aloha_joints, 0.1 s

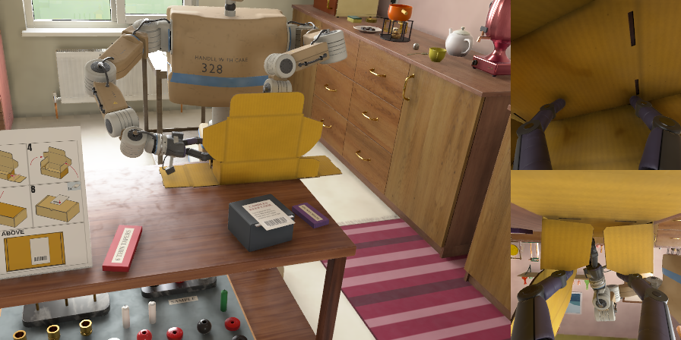R joints 77 33 -97 62 -11 64 -31, 482 -89 879, -11 98 -16, -99 -11 0, 66, tips 0 -43 146, 0 40 146. L joints 104 4 -106 78 -69 -3 64, 500 75 818, 30 -7 -95, 19 98 -1, 98, tips 0 60 146, 0 -55 146. Torso joints 390. Base. Camera 1841 -256 1497, -88 19 -44, 18 98 6
[1.809, 0.068, -1.848, 1.363, -1.202, -0.044, 1.123, 0.78, 0.000, 0.060, 0.146, 0.000, -0.055, 0.146, 1.346, 0.582, -1.699, 1.074, -0.186, 1.124, -0.537, 0.52, 0.000, -0.043, 0.146, 0.000, 0.040, 0.146, 0.390, 0.000, 0.000, 0.000]

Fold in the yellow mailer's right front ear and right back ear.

[1.795, 0.064, -1.857, 1.356, -1.192, -0.047, 1.114, 0.78, 0.000, 0.058, 0.147, 0.000, -0.057, 0.147, 1.343, 0.581, -1.701, 1.073, -0.185, 1.123, -0.540, 0.56, 0.000, -0.045, 0.146, 0.000, 0.044, 0.146, 0.390, 0.000, 0.000, 0.000]
